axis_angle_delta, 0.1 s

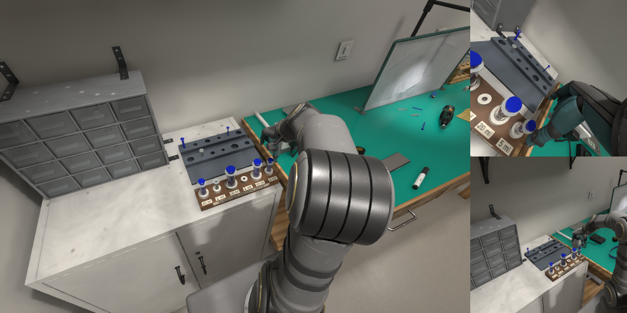R 432 -179 108, 0 0 -100, 100 -1 0, 52, tips 12 -5 104, 13 82 106, 5 37 63. Base. Head -24 46. Camera 13 125 603, 63 -28 -72, -41 -91 0

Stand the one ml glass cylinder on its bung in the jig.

position: 1.1 1.3 0.7; gripper: 3.5; thumb: 0.0 1.4 0.0; index: 0.0 -0.9 -0.1; middle: 0.0 0.0 0.0
